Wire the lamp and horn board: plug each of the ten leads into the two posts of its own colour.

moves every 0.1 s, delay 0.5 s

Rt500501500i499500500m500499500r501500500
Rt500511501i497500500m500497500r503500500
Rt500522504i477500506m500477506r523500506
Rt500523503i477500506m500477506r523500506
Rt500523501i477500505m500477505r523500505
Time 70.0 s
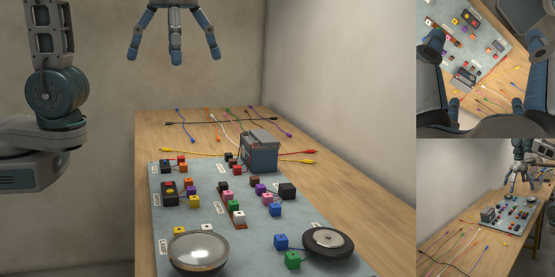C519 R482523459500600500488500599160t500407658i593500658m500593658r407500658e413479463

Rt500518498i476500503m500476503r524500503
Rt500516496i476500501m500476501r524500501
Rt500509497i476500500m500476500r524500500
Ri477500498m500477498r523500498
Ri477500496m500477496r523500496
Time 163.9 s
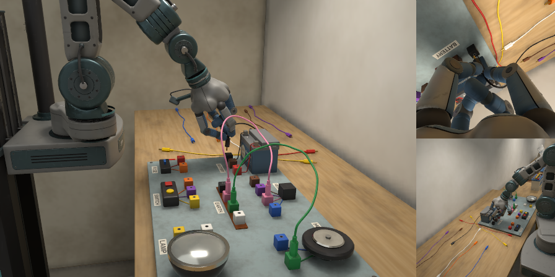C519 R515576487546586523576449540000t500480658i509500657m500477609r490500657e432472461

hold
hold
hold
hold
hold
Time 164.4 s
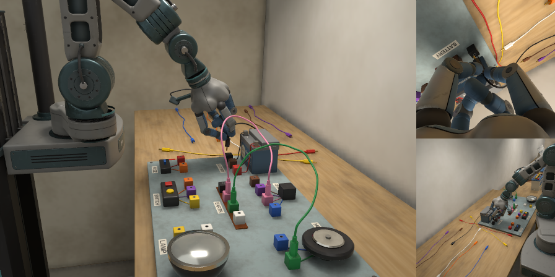C519 R515576487546586523576449540000t500480658i509500657m500477609r490500657e432472461

hold
hold
hold
hold
hold
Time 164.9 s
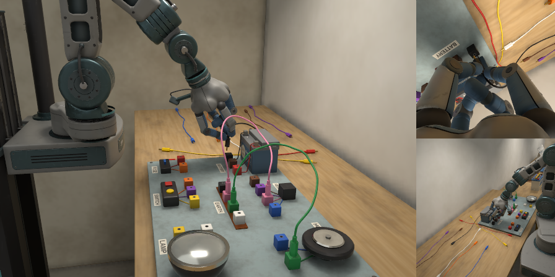C519 R515576487546586523576449540000t500480658i509500657m500477609r490500657e432472461

hold
hold
hold
hold
hold
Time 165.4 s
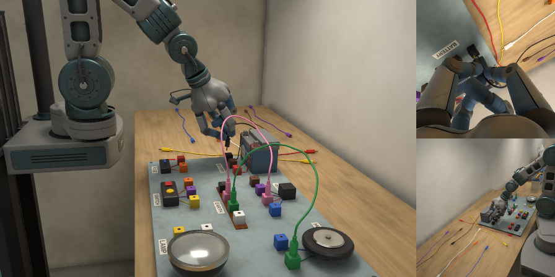C519 R515576487546586523576449540000t500480658i509500657m500477609r490500657e432472461

hold
R502502501
R505505502
R505506502
R502506501
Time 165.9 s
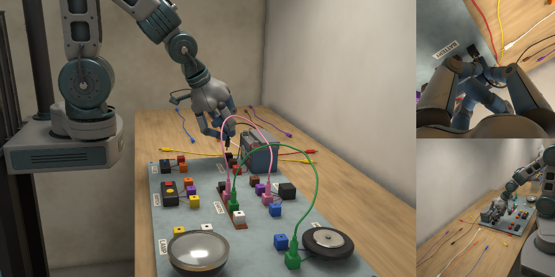C519 R515576487546586523576449540000t500480658i509500657m500477609r490500657e432472461

R500505500
R500505500e504501497
R500504500e503501496
hold
hold
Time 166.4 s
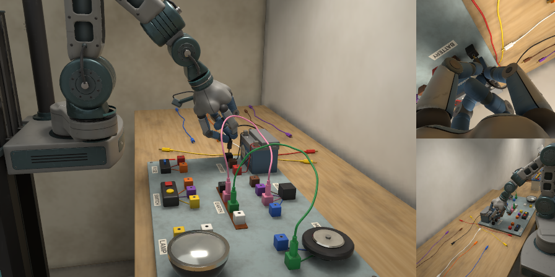C519 R516578487546586523576449540000t500480658i509500657m500477609r490500657e436472462

hold
hold
hold
hold
R498501499501500498500t500501500
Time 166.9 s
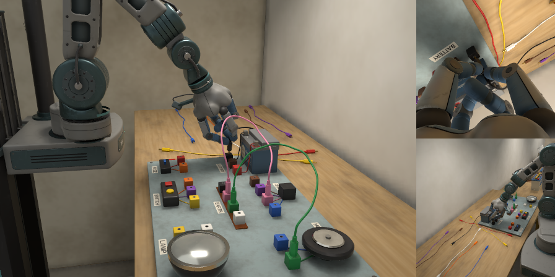C519 R516579487546586523576449539000t500480657i509500657m500477609r490500657e437473461

R497501498502500495500
R495502498504500493500
R495502498504499493500
R496506498503499495500t500499500
R498510499
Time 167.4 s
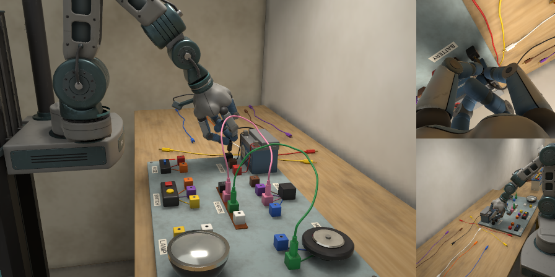C519 R516579487547585523576447539000t500480657i509500657m500477609r490500657e436473461

R499513500i498500499r504500499
R500515500t500499500i497500498r506500498e510505499
R499516500i495500497r508500497
R498513500i492500496r511500495
R499513500t500501500i489500495r513500493
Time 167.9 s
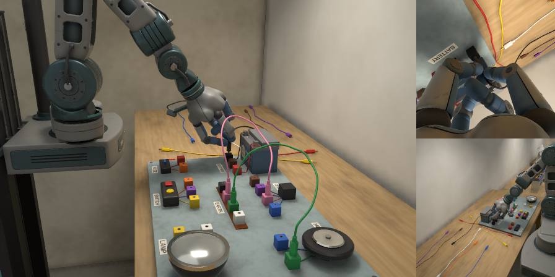C519 R515581486555579528569438537000t500480657i509500657m500477609r490500657e435473459

Rt500503500i487500494r515500492
hold
hold
hold
Rt500487500i509500500r491500500
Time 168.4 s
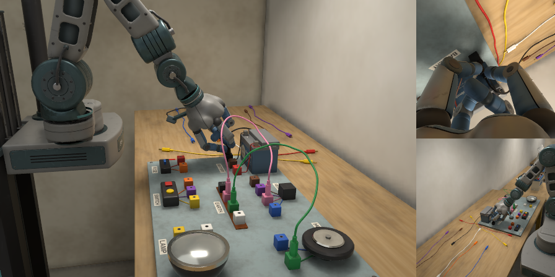C519 R515585486556578528569437537000t500479657i510500657m500477609r491500657e439475459

Rt500483499
Rt500487496i509500500r491500500
Rt500480499i509500499r491500499
R499501500t500474501i506500500r492500500
Rt500480502i503500500r496500500
Rt500492502i500500501
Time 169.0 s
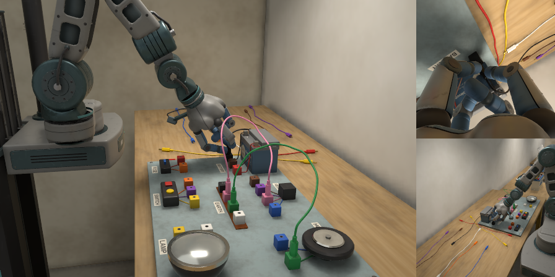C519 R515585486556578528569438537000t500474658i513500657m500477609r488500657e439475459

Rt500501501r501500501
Rt500503501
Rt500503501
Rt500501501r501500500
hold
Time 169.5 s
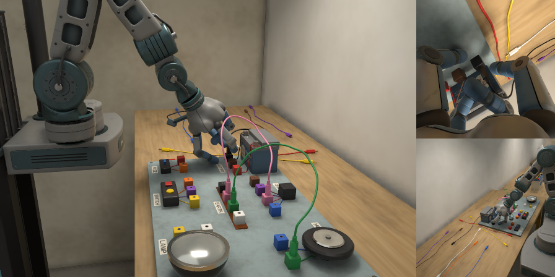C519 R515586486555579528570439537011t500447657i523500657m500477609r477500657e440475459

R500499500t500499500
R497495498t500499499
R493490496
R486481494e467496493
R483473493500501501500e454496494
R485463499501506507500e455495495
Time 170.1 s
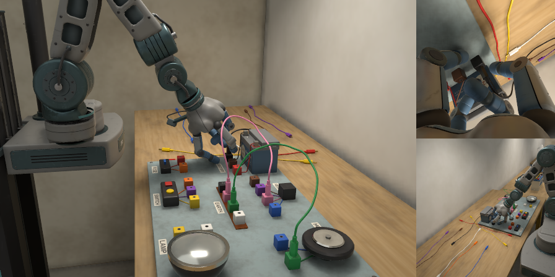C519 R515586486555579528570439537008t500449658i522500658m500477609r478500658e440475459

R493458508502512514500e469496498
R505462520502517520500
R512468528502522522500
R518473535501526521500
R521477541501528520500
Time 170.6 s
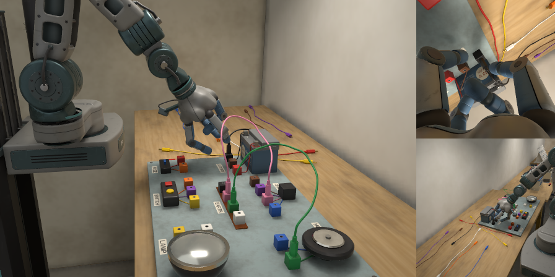C519 R508575484553581526573441534009t500448657i522500658m500477609r478500658e422473456

R522483548501531518500
R525489552501533515500
R526495555501534511500
R526499555500534509500
R526505555500534507500
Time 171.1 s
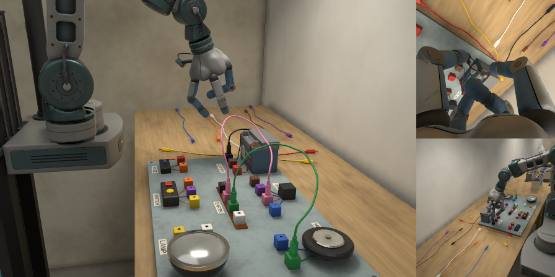C519 R513558498528595513596472496009t500448657i522500658m500477609r478500658e433473461

R526511554499535506500
R524520551498535504500e540523550
R521528547498533503500e537528548
R518537540497531502500
R516542534497528501500
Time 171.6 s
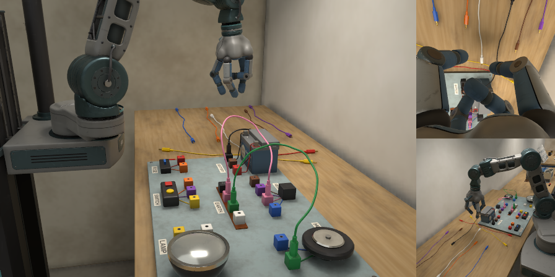C519 R526556526511599502579493439009t500448657i522500658m500477609r478500658e461478483

R513540528497523500500
R510533520498518500500
R507524513499512499500
R505516508499508499500
R502507504
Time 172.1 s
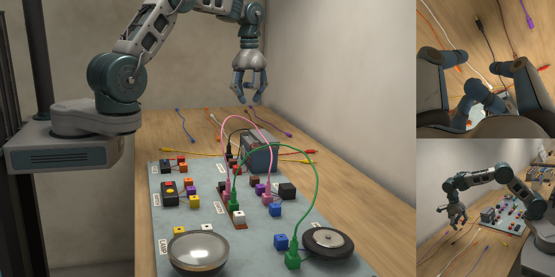C519 R537572550502600493532492406009t500448657i522500658m500477609r478500658e481493509

R501502501
hold
hold
R500506500
R500512500
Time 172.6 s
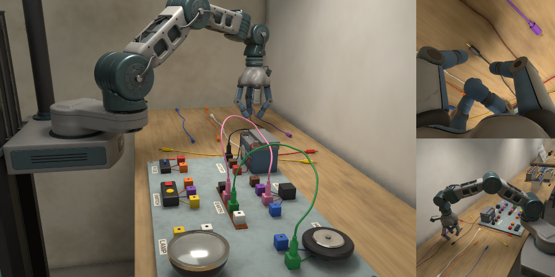C519 R540583557500599489511489401009t500448657i522500658m500477609r478500658e487500518

R500519499
R500523499
R500521499
R500516500
R501512500
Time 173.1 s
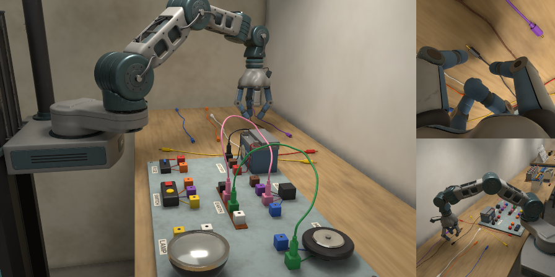C519 R540586557501599489511489401009t500448657i522500658m500477609r478500658e488501518

R500510500
R500506500
hold
R500502499t500500501
hold
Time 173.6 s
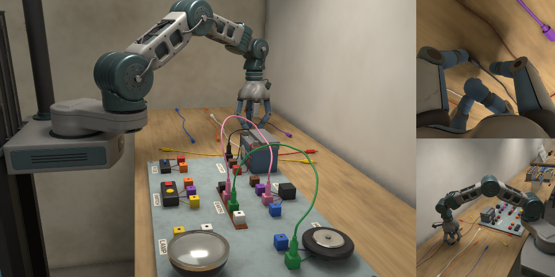C519 R540595557501599489511489401009t500448657i522500658m500477609r478500658e489505519

Rt500500502
Rt500499502
Rt500499501
Rt500498500
Rt500498498i491500500r509500500
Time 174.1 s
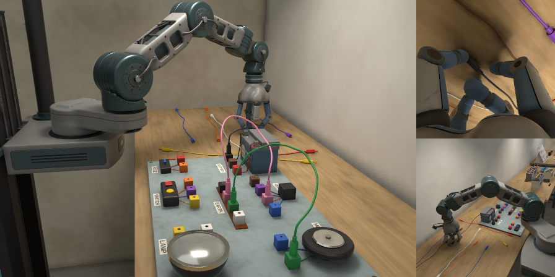C519 R540596557501600490512490401009t500449657i522500658m500477609r478500658e489505519

Rt500498497
Ri490500499r510500499
Ri491500498r509500498
Rt500500501
Rt500501503
Rt500502504
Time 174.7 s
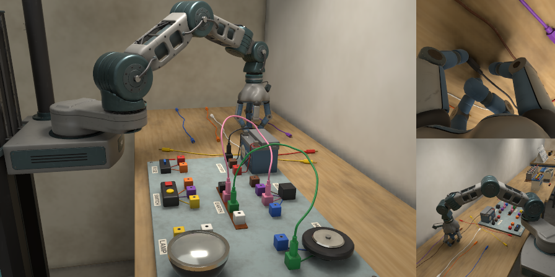C519 R540597557501600490511490401010t500448657i516500658m500477609r483500658e489505519

Rt500502505
hold
Rt500501501
Rt500501498
Rt500500494
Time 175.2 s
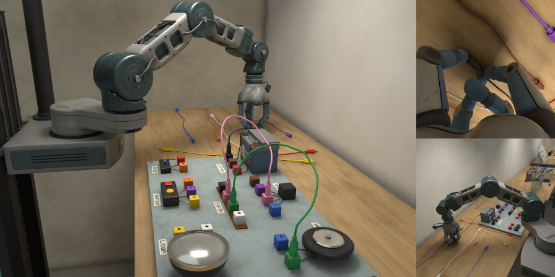C519 R540596557501600490511490401010t500448657i510500657m500477609r490500657e489505519

Rt500498493
Rt500499492
Rt500500496
Rt500500501
Rt500500505
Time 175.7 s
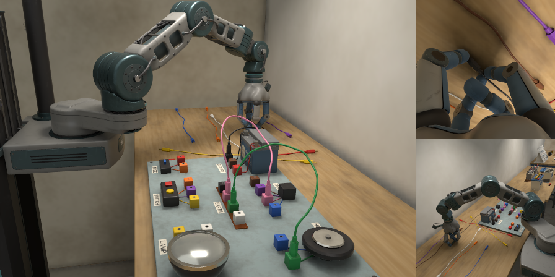C519 R540596557501600491511491401009t500449658i510500657m500477609r490500657e489505519

R500496500t500500505
R500491500t500501506
R500484500t500501505
R500476500t500501501e496495497
R500475500e496495497
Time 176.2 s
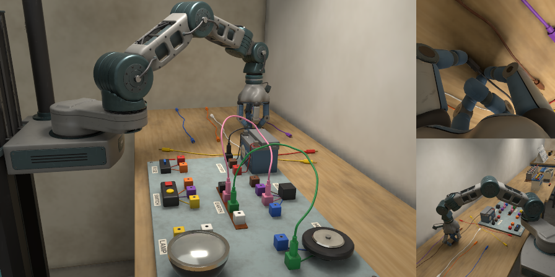C519 R540597556501599490511490401010t500448654i510500657m500477609r490500657e489506519

R500480500t500500498e497493499
R500488500
R500495500
hold
hold
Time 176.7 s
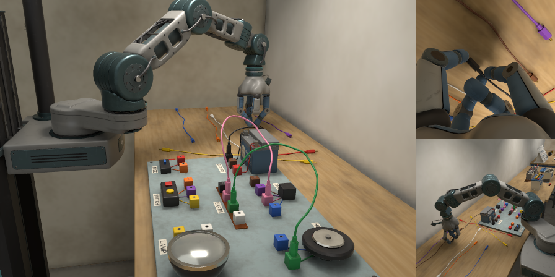C519 R540588556501599490511490401009t500449659i510500657m500477609r490500657e488503518

hold
Rt500523500
Rt500520502
Rt500519501
Rt500518498
Rt500513498
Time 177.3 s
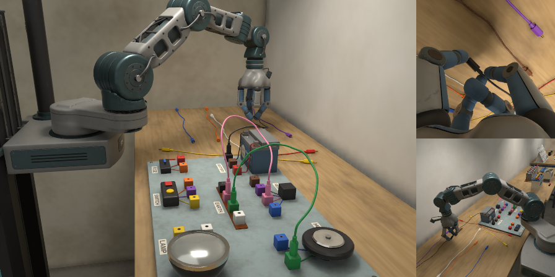C519 R540584557501599490511489401009t500449658i510500657m500477609r490500657e487501518

Rt500510498
Rt500506498
Rt500501499
Rt500498500
Rt500495501
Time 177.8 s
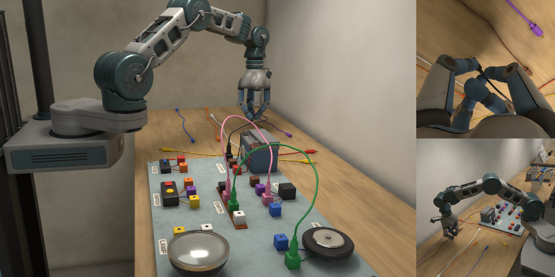C519 R540584557501599489511489401000t500473659i510500657m500477609r490500657e487501518

Rt500495501
Rt500499501
Rt500501500
Rt500502500
hold
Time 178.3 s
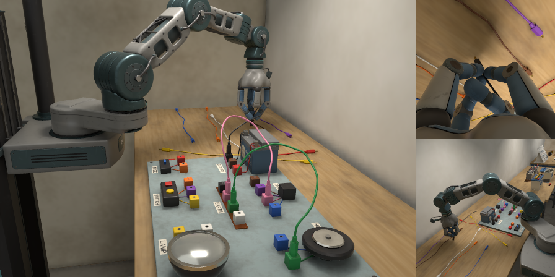C519 R540584556501599489511489401000t500481657i510500657m500477609r490500657e487501518

R500499500500499500500
R499494498500497500500
R498487496501493501500
R496476493502488502500
R495465490503483502500
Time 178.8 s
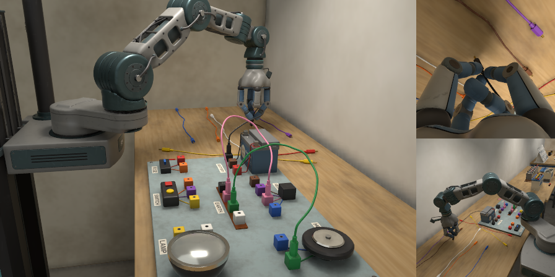C519 R540584556501599489511489401000t500479658i510500657m500477609r490500657e487501518

R493455487503478502500
R491448483504473502500
R487448477504469502500
R482453468503467502500
R477465459502466502500
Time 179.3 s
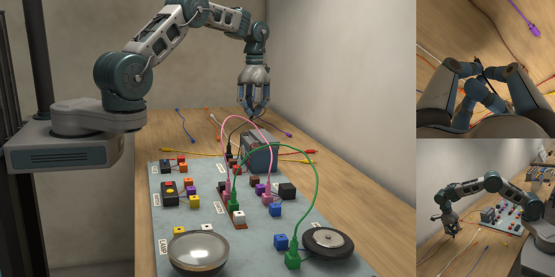C519 R539577555501600492525492403000t500480658i510500657m500477609r490500657e485496513

R473478453501466502500
R471489448501467502500
R469496447500469501500
R469500446500471501500
R469500447500471501500
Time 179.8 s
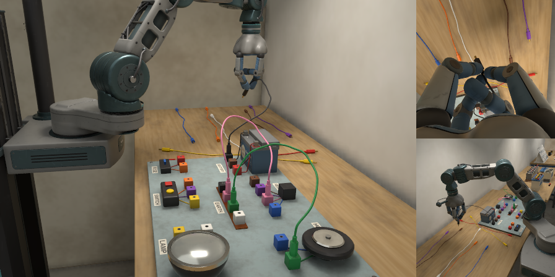C519 R532552542501600499571498430000t500480658i510500657m500477609r490500657e473483496

R471500446500470501500
R472501445500470500500
R477501443502470498500
R483502441504469497500
R492503439506469495500
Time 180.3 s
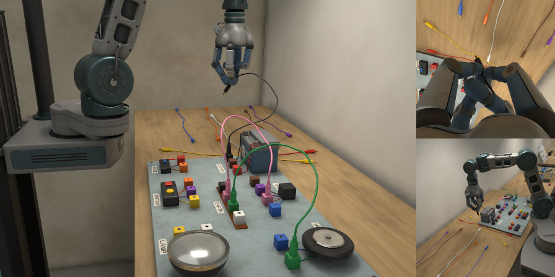C519 R516547515500600500598500480000t500480658i510500657m500477609r490500657e453475474

R499503439507470492500
R504505439509471489500e484504480
R507508439511473487500
R508513441513477485500
R509518446514481483500
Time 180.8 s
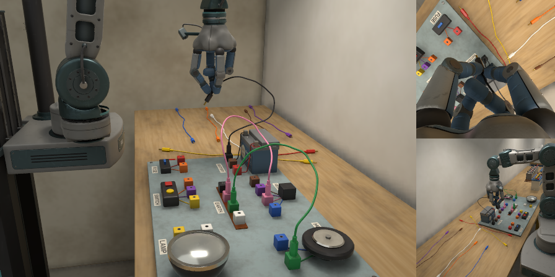C519 R505548485504600506593495536000t500480658i510500657m500477609r490500657e433473459

R506522454514486484500
R504524463513491486500
R503527477510496490500
R501529489506498494500
R500530496
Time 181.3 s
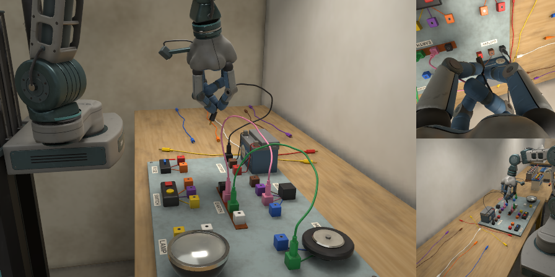C519 R508552454519594530562465571000t500480658i510500657m500477609r490500657e431476446

R500530499
R500525500
R500518500e502507497
R500509500
hold
